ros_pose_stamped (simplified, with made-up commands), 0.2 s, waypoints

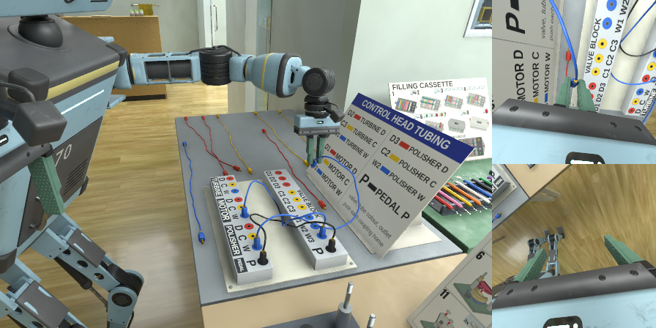R 299 -381 311, 0 0 -100, 0 -100 0, 110. L 676 183 132, 3 -16 -99, -97 -23 1, 14. Base. Camera 545 -605 525, -7 88 -47, 100 8 1
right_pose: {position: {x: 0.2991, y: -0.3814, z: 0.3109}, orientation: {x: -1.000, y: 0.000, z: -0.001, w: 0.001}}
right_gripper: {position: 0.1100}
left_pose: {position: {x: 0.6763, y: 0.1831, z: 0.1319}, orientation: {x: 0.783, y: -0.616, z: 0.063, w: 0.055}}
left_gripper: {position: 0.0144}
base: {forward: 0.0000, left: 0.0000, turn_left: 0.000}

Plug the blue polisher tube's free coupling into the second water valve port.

left_pose: {position: {x: 0.6914, y: 0.1189, z: 0.1302}, orientation: {x: 0.781, y: -0.593, z: 0.158, w: 0.117}}
left_gripper: {position: 0.0004}
base: {forward: -0.0001, left: 0.0002, turn_left: 0.000}
